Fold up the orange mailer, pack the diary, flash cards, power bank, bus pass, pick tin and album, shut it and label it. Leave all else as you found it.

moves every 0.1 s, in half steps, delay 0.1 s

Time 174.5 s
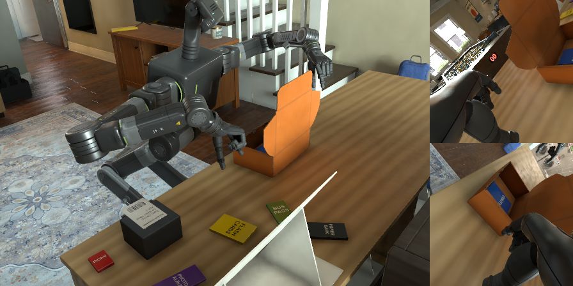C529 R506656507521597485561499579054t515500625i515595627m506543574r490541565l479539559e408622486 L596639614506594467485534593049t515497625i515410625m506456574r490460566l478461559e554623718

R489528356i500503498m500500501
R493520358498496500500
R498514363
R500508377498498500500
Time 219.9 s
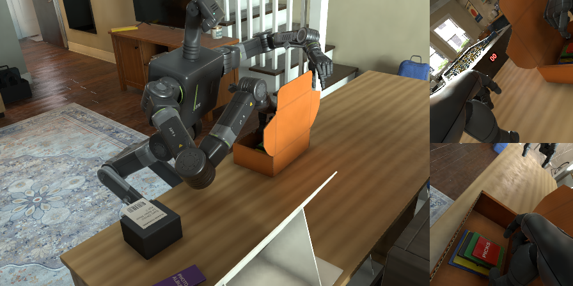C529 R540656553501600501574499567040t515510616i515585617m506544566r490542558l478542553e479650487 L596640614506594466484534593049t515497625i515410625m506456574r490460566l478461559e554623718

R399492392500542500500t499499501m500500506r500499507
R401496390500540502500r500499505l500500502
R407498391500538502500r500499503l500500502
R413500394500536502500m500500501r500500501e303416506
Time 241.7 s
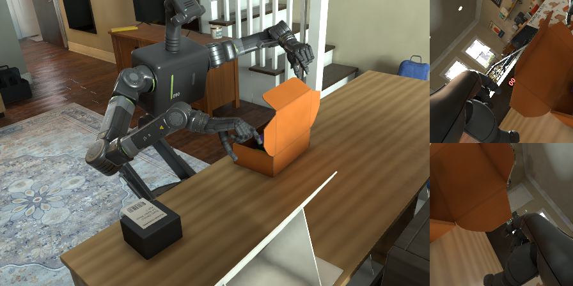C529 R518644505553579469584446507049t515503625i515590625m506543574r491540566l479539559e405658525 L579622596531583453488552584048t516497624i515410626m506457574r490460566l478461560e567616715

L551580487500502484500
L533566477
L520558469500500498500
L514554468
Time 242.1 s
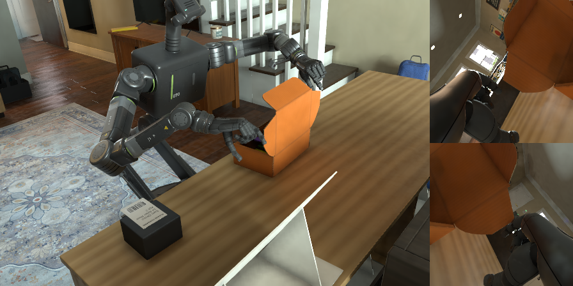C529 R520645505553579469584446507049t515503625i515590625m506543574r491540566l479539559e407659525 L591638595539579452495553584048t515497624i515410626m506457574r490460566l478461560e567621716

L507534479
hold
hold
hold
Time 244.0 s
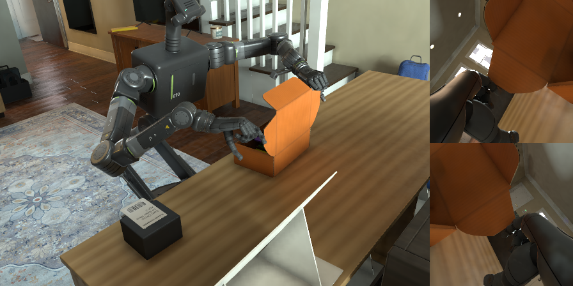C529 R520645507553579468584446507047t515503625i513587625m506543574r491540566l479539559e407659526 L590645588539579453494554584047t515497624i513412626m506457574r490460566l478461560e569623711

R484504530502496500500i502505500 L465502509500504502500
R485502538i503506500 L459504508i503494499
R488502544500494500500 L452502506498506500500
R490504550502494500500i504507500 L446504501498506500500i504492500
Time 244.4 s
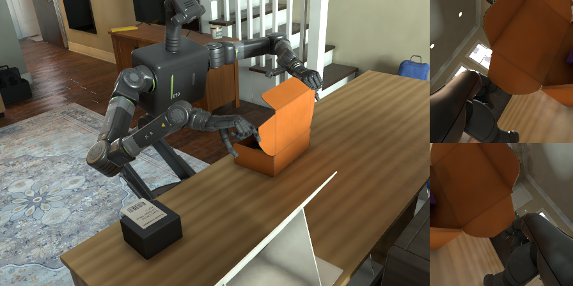C529 R517645513554579470583445507047t515503625i513587626m506543574r491540566l479539559e403660527 L584645591538579452493554584047t515497624i513413625m506457574r490460566l478461560e568624713

R494506549 L449504497500506502500i504494500
R500506548504494499500i503505499 L450504490501506504500i503495500
R506506548508490497500 L452504488497510506500i502497500
R510506545514484496500 L455506484493514511500i501499500
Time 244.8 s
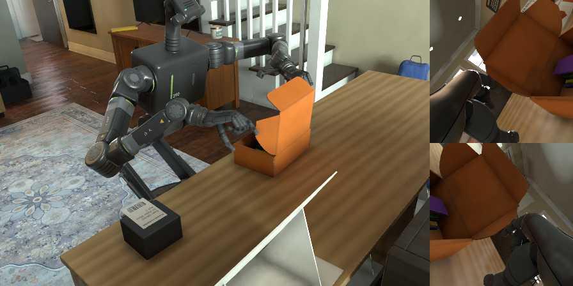C529 R516645522556579473583444508049t515503625i516592625m506543574r491540566l479539559e403662528 L574645590534579449496555583050t515497624i517406625m506457574r490460566l478461560e569625712

R516504542518480496500 L461504481492518515500
R519502538518480496500i500502500 L464502474492520517500i500501500
R520500532516484496500i500501500 L471502476494516515500
L484502486497510508500i499501500
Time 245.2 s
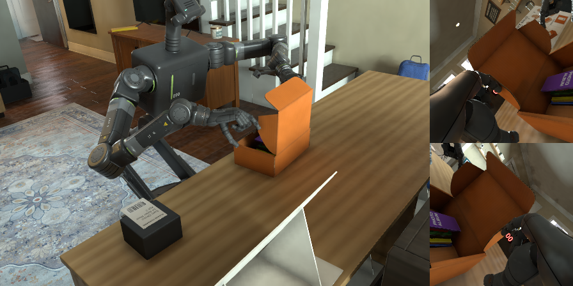C529 R519646530560579488580441512049t515503625i517592625m506543574r491540566l479539559e405663528 L567645586522579443499559581049t515496624i517408625m506457574r490460566l478461560e569626711

R498502500498500500500i500501500 L500502502500500498500
R481500478486512502500 L521500521504488487500
R468498456482518504500i499501500 L537498537508482483500
R462492439493512505500i499500500 L553492547507488493500
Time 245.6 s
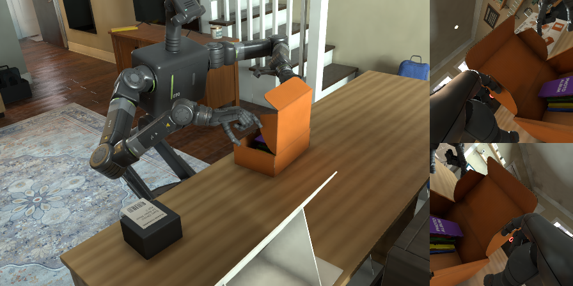C529 R519645529560579485580441511049t515503625i516592625m506543574r491540566l479539559e403662528 L568645587523579443499559581048t515496624i515410625m506457574r490460566l478461560e569626712

R463486436504502503500 L552488546503498506500
R472480453514492500500i500499500e487486496 L539484535498508514500
R480480472520488497500e506504501 L521480523494514519500i500501500
R484482484522484497500i500499500e514508500 L517478518493516521500
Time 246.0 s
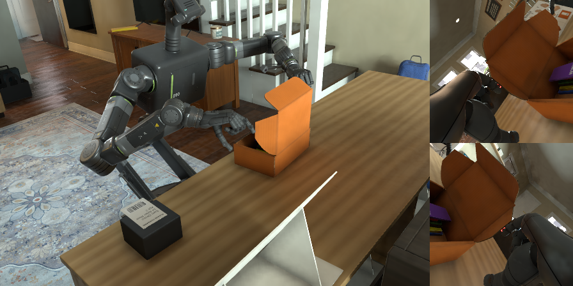C529 R513643519558580486581442509049t515503625i515592625m506543574r491540566l479539559e399659527 L577643594522581445496557582049t515496624i515409625m506457574r490460566l478461560e565623719

R484480484522484497500i500499500 L514478516493514521500
R484478484522484497500 L514478516493516521500
R498472482527480494500 L517472504491520525500
R515470480533476494500 L522468487490526532500
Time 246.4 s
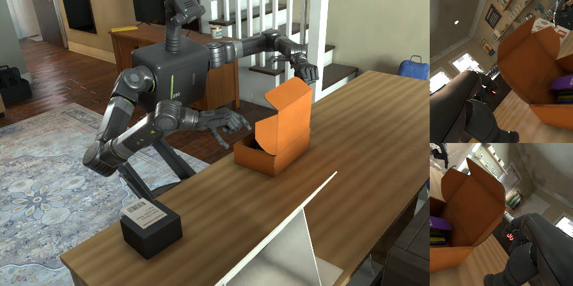C529 R510638515561579508579439509049t515503625i515591625m506543574r491540566l479539559e403660526 L580638597502579439496561579048t515496624i515410625m506457574r490460566l478461560e564623721

R529468478537474493500 L525466473487528536500e529532444
R545466478540472495500 L527464458485530538500e536540421
R562462478539470493500 L529462444485530540500e539544396
R554470485529476494500 L521468449490524530500e530536405
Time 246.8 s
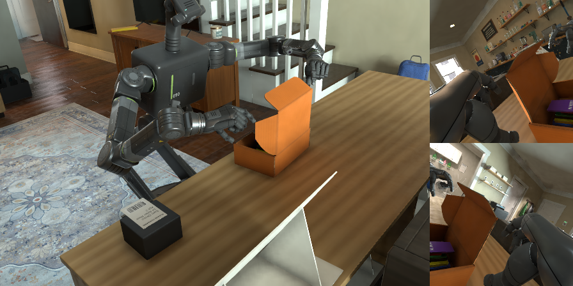C529 R517630512559570539574433506049t515503625i515591625m506543574r491540566l479539559e422657524 L585630591471570435495567574048t515496624i515410625m506457574r490460566l478461560e571630706

R527484494516488498500 L508486473494512517500e515518448
L497496494499502504500e504502485
R494498503
hold
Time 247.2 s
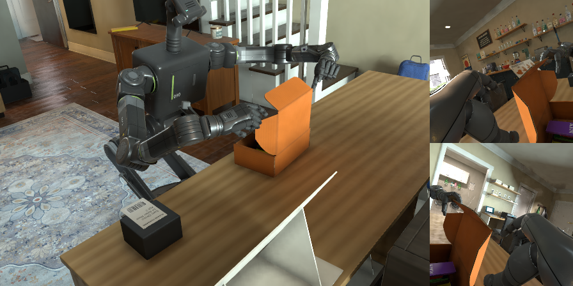C529 R523627511557564551573432506049t515503625i515591625m506543574r491540566l479539559e428655524 L586627585458564436494569573048t515496624i515410625m506457574r490460566l478461560e573633700

R504504499 L499504496
R526502501502500502500 L501502476502498502500
R547498504503500504500 L498498456504498503500e510506452
R556496511503500504500 L491496445505498505500
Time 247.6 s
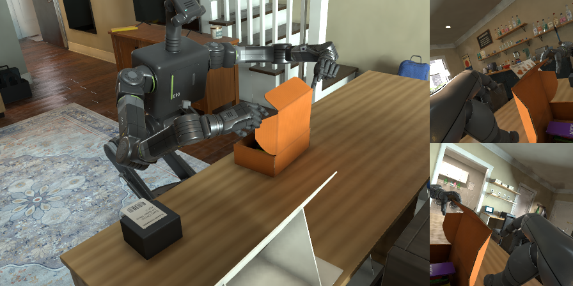C529 R526627511556564552573432505049t515503625i515591625m506543574r491540566l479539559e432654524 L586627583458565436493568573048t515496624i515410625m506457574r490460566l478461560e573633696

R553496517503500506500 L483496446505496505500
R546494530505500505500 L472494455504496503500
R536496540503500506500 L464494469504496503500
R516498544503500504500 L460498485
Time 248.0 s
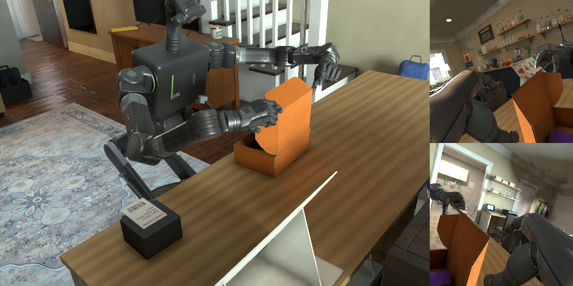C529 R536626515554565554576435503049t515503625i515591625m506543574r491540566l479539559e439651525 L583626573457565438489565575048t515496624i515410625m506457574r490460566l478461560e575632689

R498500547 L455500496
R494502545 L455502494500500500500
R498502547 L456504488
R508506545 L459506483497502496500
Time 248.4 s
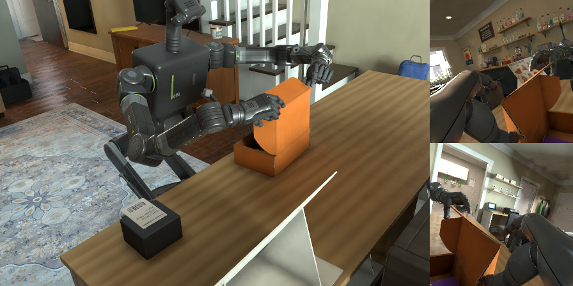C529 R537626523553566554577436503049t514503625i515591625m506543574r491540566l479539559e438654526 L576625571457566438488564576049t514497624i515410625m506457574r490460566l478461560e574632691

R510508543497500496500 L462510487493502493500e501500496
R495514541490498483500t502501500 L460516505484504484500
R475520538482494472500e472544514 L459522524477506477500
R458522536480494468500 L456522534473506475500
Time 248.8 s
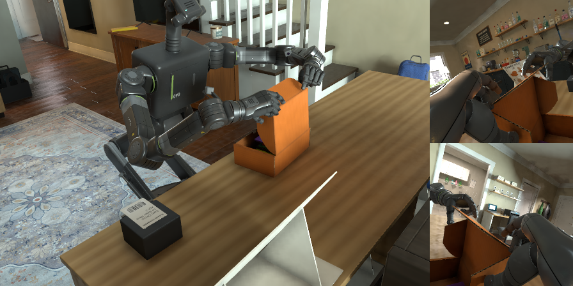C529 R538627531555565552574433505049t514502624i515591625m506543574r491540566l479539559e437658527 L568627569460565435493568573049t514497624i515410625m506457574r490460566l478461560e574633691

R456524536480494470500 L456524534473506475500
R458530536480492468500t502501500m500500501 L458528532475508475500
R460534534479490466500t502502500 L462532531474508473500t502499500
R462538533477490467500 L464536529474510473500e472572518
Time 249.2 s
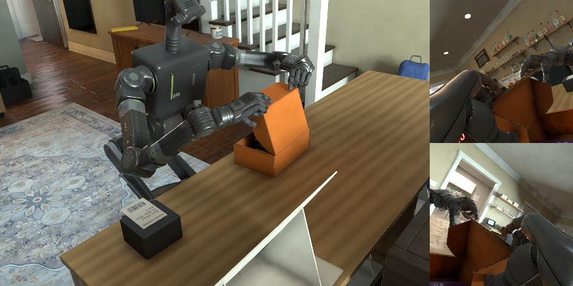C529 R531631538566559546558421519049t514503624i515591625m506543574r491540566l479539559e428669531 L560631575468559426509580559049t514497624i515410625m506457574r490460566l478461560e571643699

R464542531476490469500 L465538529474510473500t503498500e467578512
R467544529476490469500m500501501 L469540524474510473500t503498501e466578504
R471546526478490471500 L471542522476508473500e464574501
R475546524478490473500t503501500 L476542519478508475500e464566499
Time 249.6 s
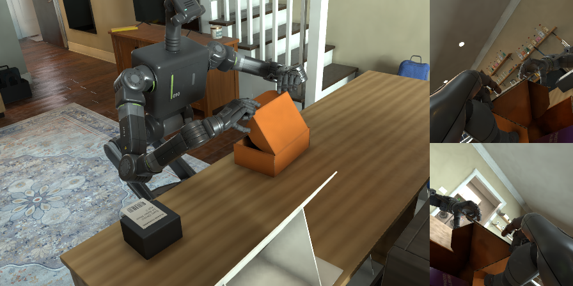C529 R524638543576550541538414535049t515503624i515591625m506544574r491540566l479539559e423679539 L554638580474551418528585544049t515497624i515410625m506457574r490460566l478461560e565657702

R481542521481490476500m500500501 L480538517481508478500e469552498
R490528513488494485500 L487524510488506487500
Rm500499501 L494512503t502498500
hold
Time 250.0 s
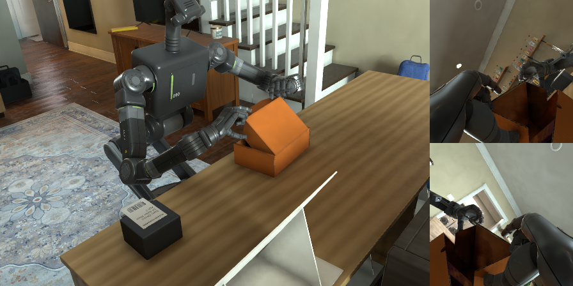C529 R520644547581543539522415547049t516503624i515591625m506544574r491540566l479539559e422686546 L550644584477544413543585531049t515497625i515410625m506457574r490460566l478461560e558668703

Rt501501500
hold
Rt500502501 L500500514498500498500t501498500
Rm499500500 L503500536497502496500m500500501
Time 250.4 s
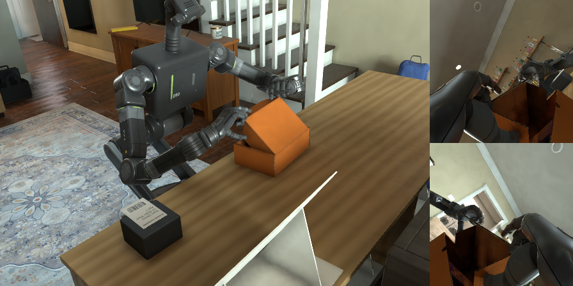C529 R520644547582543539522415548049t516503624i515591625m506544575r491540566l479539559e422686546 L550645584477543413543585531048t516497625i515410625m506457574r490460566l478461560e558668703

L500496542510494503500e496478545
L492488529532482512500e520424556
L488480514545476516500t499501500
Rm501500500 L489478508545476516500
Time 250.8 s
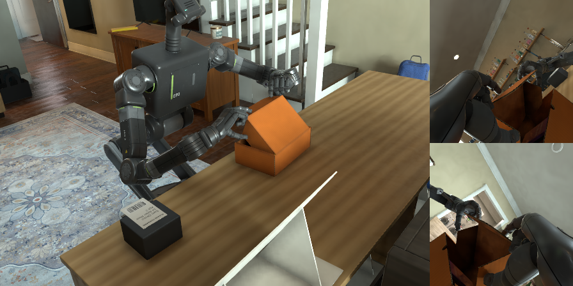C529 R520644547581543539522415548048t516504625i515591625m505543575r491540566l479539559e422686546 L550643590481554418537582544047t516495625i515410625m506457575r490460566l478461560e558663711

Rt500500499 L491480505541476517500e531388520
Ri500498501 L492478503539476517500
Rt500499500 L494476499539476517500
L496478499541476519500
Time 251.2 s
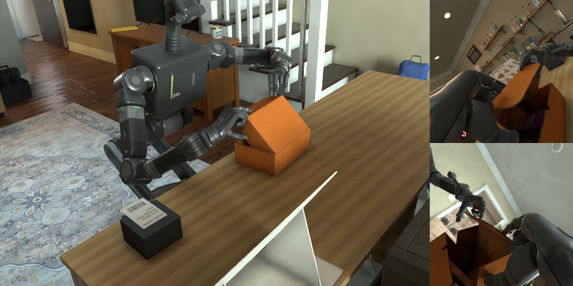C529 R520645547581543539522415548049t515504624i515592625m506544575r491540566l479539559e422686546 L549640591486573433520568570048t515496625i515410625m506457575r490460566l478461560e565640716

Ri500499500 L497480496543474519500
Rt500505500i500496500m500500499r500500499 L497480492549470522500
Rt500508500i500493500m500500497r500500498l500501498 L496482484555468523500
Rr500500497 L491484475557468523500
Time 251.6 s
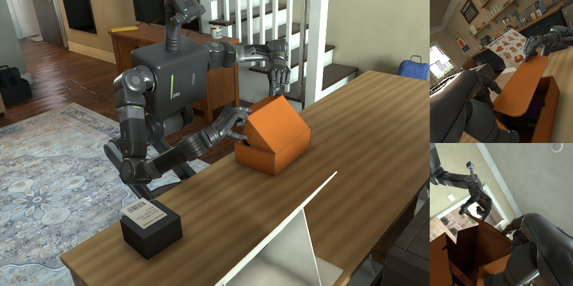C529 R520645547581543539522415548047t515505624i515591625m506544574r491540565l479539559e422686546 L548636590484590460493539592048t515496625i515410625m506457575r490460566l478461560e572631703

Rt500506499m500500497r500500497l500500497 L486486468557468523500
Ri501493501m500500497r500500497l500500498 L483488462555468523500e517442373
Rt501502499i501495501m500500497r500500497l501500498 L480492458555468521500e506438374
Rt501500499i500496500m500500497l501501498 L476496457551472517500e494442380
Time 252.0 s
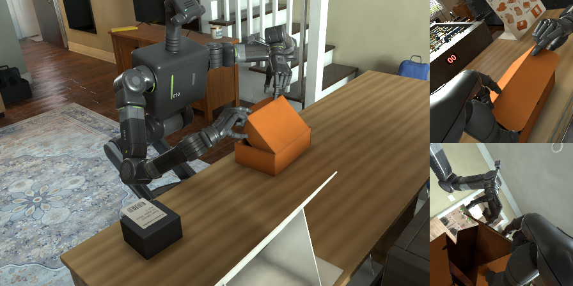C529 R520645547581543539522415548043t515509624i515590626m506544570r491540562l479539556e422686546 L545633584473596492469499595048t515496625i515410625m506457575r490460566l478461560e576622678

Ri500495500r499501498l500501498 L472500455540480509500
Rt500502500m500500498 L468510456518494496500
R492502499t500501500i499497500 L464518458500508482500
R473500495498498498500t501500500i499498500r500501500 L464524460491514479500
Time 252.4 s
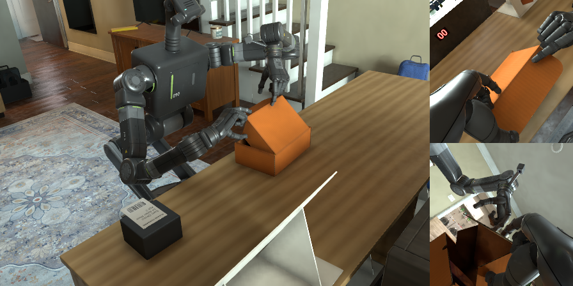C529 R520645547581543539522415548044t515508623i516590625m506544567r490541560l478540554e422686546 L540634577472596506462483591048t515496625i515410625m506457575r490460566l478461560e574616664

R463498483494498503500i500499500m500500502r500501501l501500501 L467524466489514481500i500500501
R486494457495502525500t500497500i500502500m500500506r500500505l501499504 L479516481
R524490434498506547500t499496501m500500506r500500504l500499503 L491508495497504496500
R556490422499508555500m500500505l500500503 Lt500501500
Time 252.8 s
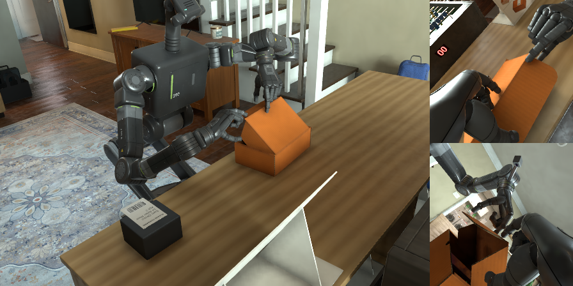C529 R518644539574555538534420550047t515505623i515590625m506543572r490541564l479540557e420679538 L535637571483599503468492594048t515496625i514408626m506457575r490460566l478461560e572616658

R572492422501508552500r500500502l500500502 L500504502i501502500
R583492426499508553500 Li501502500
R587498438497504551500 Li501502500
R592514464487492540500
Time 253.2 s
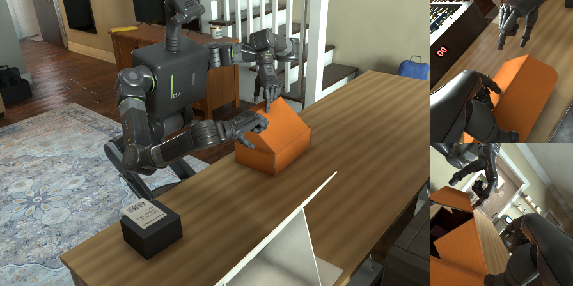C529 R532644524551578535562438548048t515504624i515590625m506543574r490541565l479540559e437658528 L536637570483599503468492594049t515497625i515409626m506457575r490460566l478461560e572616657

R593534490482480531500
R591550518479474523500
R586558537479476521500
R572560555480480517500
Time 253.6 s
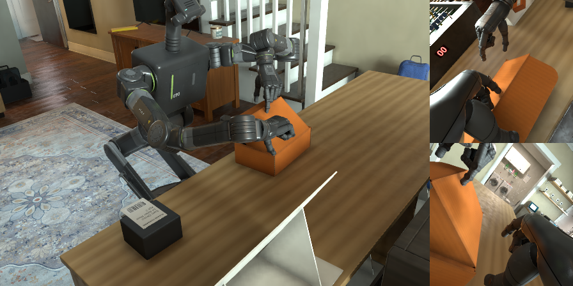C529 R550653524531590531564456564048t515504624i515590625m506543574r490541566l479540559e460641532 L536637571483599503468492594049t515497625i515409626m506457575r490460566l478461560e572616658

R559558567482486515500
R552556572483490512500 Li500502500
R546550571487494510500
R530542561489496508500
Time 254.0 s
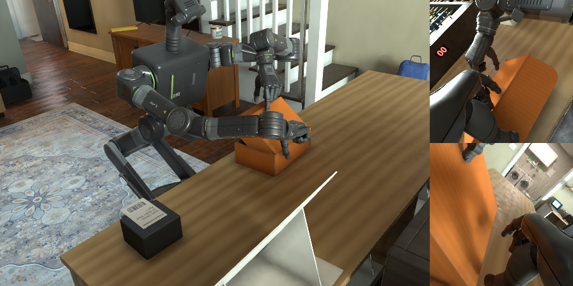C529 R560663535520595524561468572048t515504624i515590625m506543574r490541566l479540559e470638539 L536637571483599503468492594049t515497625i515409625m506457575r490460566l478461560e572616658

R512534545493498505500
R501518526 Li501503500
R497508508498500500500
Li500503500
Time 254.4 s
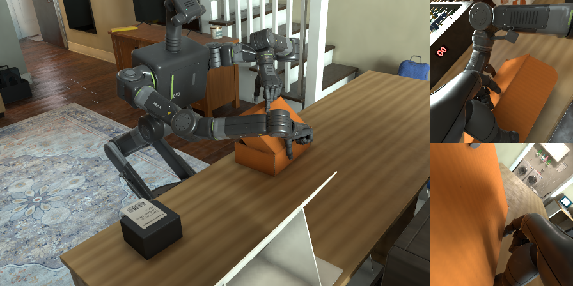C529 R563668543517596520561474574048t515504624i515590625m506543574r490541566l479540559e473642543 L536637571483598503468492594049t515497625i515409625m506457575r490460566l478461560e572616658

Li500503500
hold
Li500503500
R496500503
R496498503
hold
R496500503 Li500503501
hold
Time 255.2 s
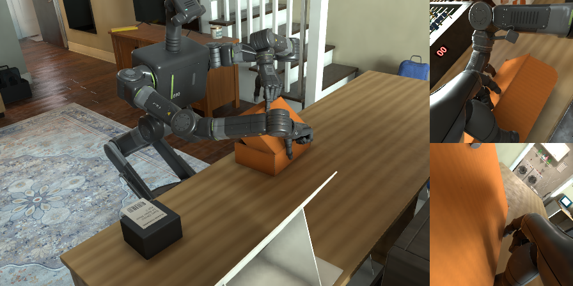C529 R562668543517597520561474575048t515504624i515590625m506543574r490541566l479540559e473642543 L536637571483598503468492594048t515497625i515410625m506457575r490460566l478461560e572616658

hold
Rt500499501i500501500 L498504502498500498500
R493500505500502500500t500496501i500504500e495500491 L502508502483500492500
R489498510t500496500e488504487 L508516501468502486500i501503500
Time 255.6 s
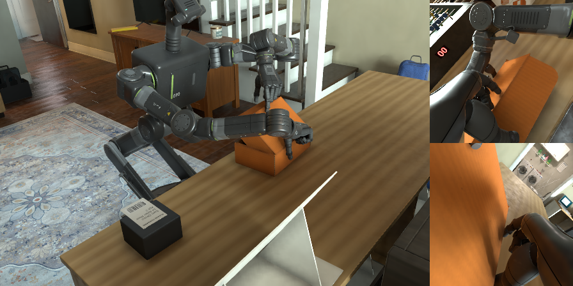C529 R562668543517597520561474574049t515503624i515591626m506543574r490541566l479540559e472642542 L536638571484599501468494595048t515497625i515410626m506457575r490460566l478461560e572616658

L510528499459504483500
L510538497459504483500i501500500
Rt501499500 L509544495468504488500t499499500i500498500
Ri501501500 L511544492477504491500i500497500
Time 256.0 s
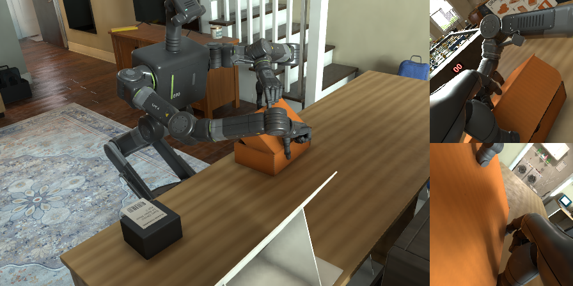C529 R561668544517597520562474574054t514499624i514593626m506543574r490541566l479540559e470644541 L539644569495596474471524593048t516498624i516412626m506457575r490460566l478461560e575627669

L509542493481504492500i499498500e499532524
Rt502500500 L505540495483502494500t498498500
Ri501501500 L496538503481504492500
L491534509479504491500t498497500
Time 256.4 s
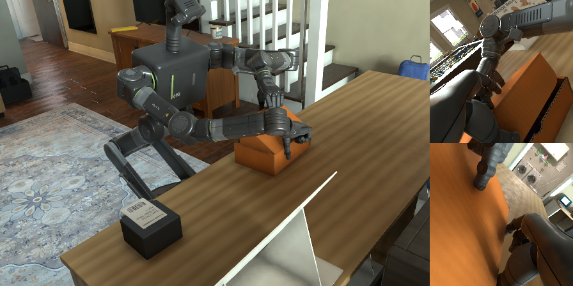C529 R561668544517597520562474574054t514499624i515594626m506543574r490541566l479540559e470644541 L540651568498593462475536590050t516499624i515410626m506457575r490460566l478461560e575634674

Rt503500500 L491524509485504494500m500500499
Lt497496500
hold
Ri500501499
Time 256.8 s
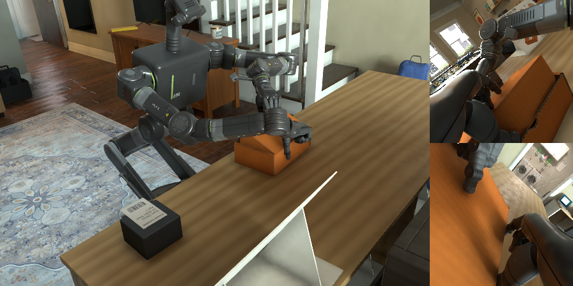C529 R561668544517597520562474574054t515499624i515594626m506543574r490541566l479540559e470644541 L539653569500590456478543588050t516498624i515410626m506456574r490460566l478461560e575637678

hold
L496498499508492499500t497496500
L488490498524480499500
R497492490502500498500 L479486497536470499500t497496500
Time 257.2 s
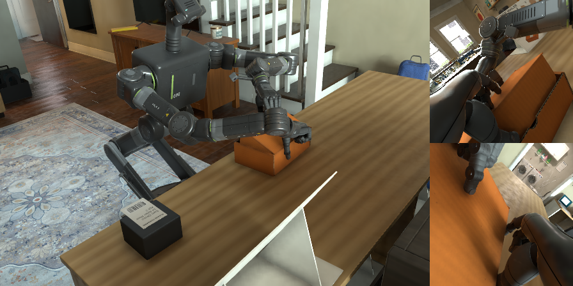C529 R561668544517597520562474574055t515499624i515595625m506543574r490541566l479540559e470644541 L539653569502593463472536589049t515498624i515410626m506456574r490460566l478461560e575635673

R498476472507500493500i501501501 L474490499542466500500t498495500
R488460453511506490500t500500501i500500501 L474504501541470503500t501500500
R472448441513516488500t499500500 L474520505533476506500t502502500i501502500e483468430
R450446430511526489500t498500500 L479534507521484505500t502503500
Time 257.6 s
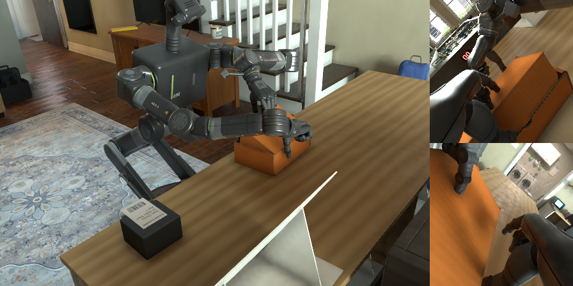C529 R561662538521595524562467571056t517499625i515595625m506543574r490541566l479540559e471640540 L535652570506599486455515588048t513494624i514405625m506457574r490460566l478461560e573628658

R431444422509534491500i500499500 L487534506i501506500
R417450424507534493500 L491530505i502507501
R413462435505532493500 L493528505i501507501
R431478455503522496500 L494524503i501507501
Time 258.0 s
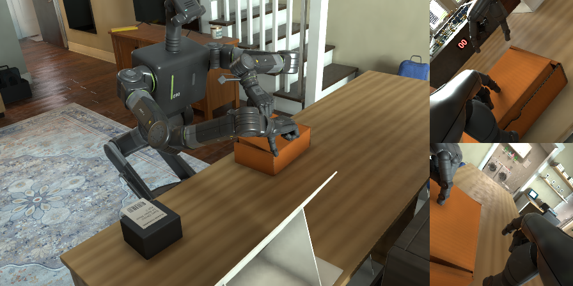C529 R548651523533591524574460554055t515499624i515594626m506543574r490541566l479540559e455645530 L533658571505600492450509586049t515496624i515407625m506457574r490460566l478461560e571628653

R463492479502510498500 L498514502i501507501
L501496504500502502500
R500502502 L505474509502506502500
R500502502500500500500 L521458519502518500500i500502500
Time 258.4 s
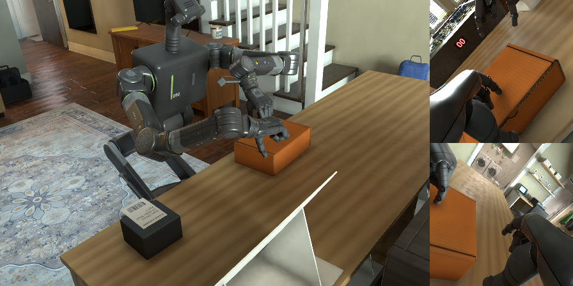C529 R541649518536591522577458548055t515499624i515594626m506543574r490541566l479540559e445649527 L533659571504600492451509587046t515496624i516413626m506457574r490460566l478461560e571629654

L541452533500538500500i499497500
L561460548500548500500i499496499m500500501
L578470558498550500500e517496625
Re499490496 L587480561498546502500i500498500e508498618
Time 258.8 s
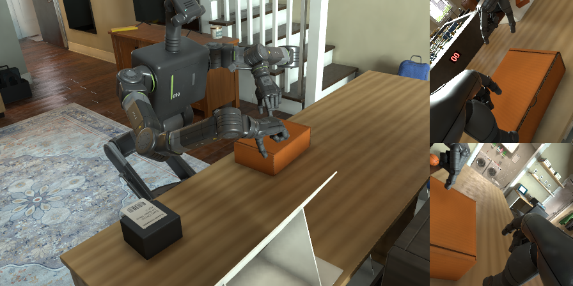C529 R541649518536591522577458548055t515499624i515594626m506543574r490541566l479540559e445649527 L544649580502600492478508597048t515497624i515411625m506457574r490460566l478461560e575626673

L590486559498540502500
L586490557500536500500
L582496556500532498500
L564500544500524500500
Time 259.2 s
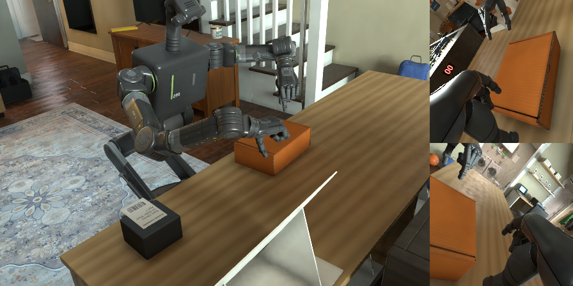C529 R541649518536591522577458548055t515499624i515594626m506543574r490541566l479540559e445648526 L562647591500600491504509600048t515497624i515410626m506457575r490460566l478461560e575628692

L533502522500512500500
hold
L498500500
hold
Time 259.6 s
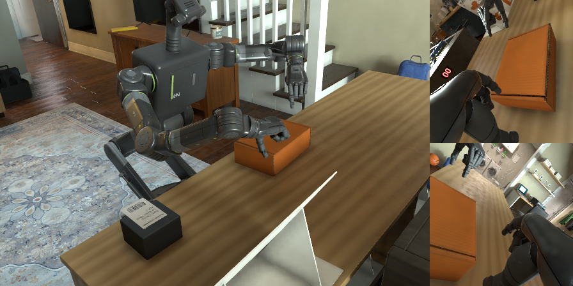C529 R541649518536591522577458548055t515499624i515594626m506543574r490541566l479540559e445648526 L566647594499600491509509599048t515497624i515410626m506457575r490460566l478461560e574628695

hold
hold
B500501496
B499505485
B497509470
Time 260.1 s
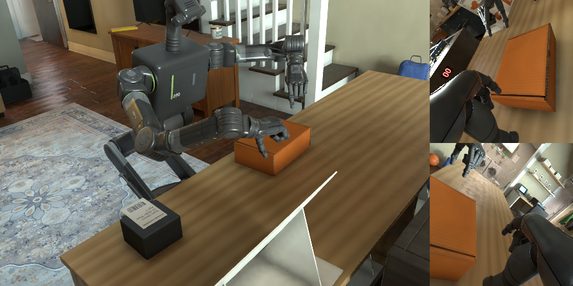C529 R540649518536591522577458547055t515499624i515594626m506543574r490541566l479540559e443648527 L566647593499600491510509599048t515497624i515410626m506457575r490460566l478461560e575628693

B496514456
B496518445
B495521436
B495522431
